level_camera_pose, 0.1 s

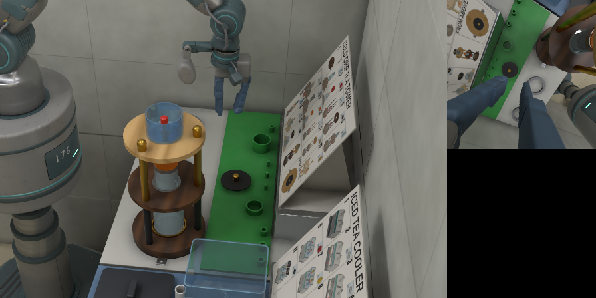R 14 932 1318, -4 100 0, -100 -4 -7, 28. Base. Camera 1213, 1 63 78, 100 -2 0
R503733579496600500400496493028 B500500500

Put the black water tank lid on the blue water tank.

R507745583498600500400498497028
